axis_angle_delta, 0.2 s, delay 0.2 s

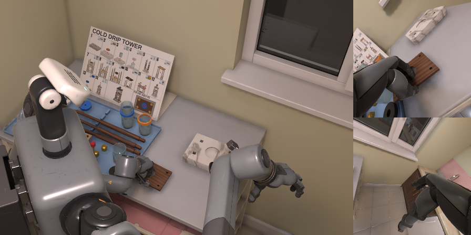R 542 -224 1278, 0 0 -100, 100 0 0, 96, tips 17 -13 122, 29 106 123, 6 107 125, -18 107 121. L 364 274 807, -5 9 -99, -81 -59 -1, 20, tips 17 -29 123, 25 -65 124, 6 -66 124, -13 -42 57. Base. Camera -14 -780 2315, 30 62 -72, 91 -40 3

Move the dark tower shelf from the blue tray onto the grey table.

right position: 0.0 0.0 0.0
left position: 0.0 0.0 -0.6; rotation: 0.39 -0.92 -0.05 0.1; gripper: 0.5; thumb: 0.3 -2.5 -0.9; index: -0.1 1.2 -0.4; middle: 0.0 1.3 -0.6; ring: 0.0 0.1 0.1
base: 0.0 0.0 0.0
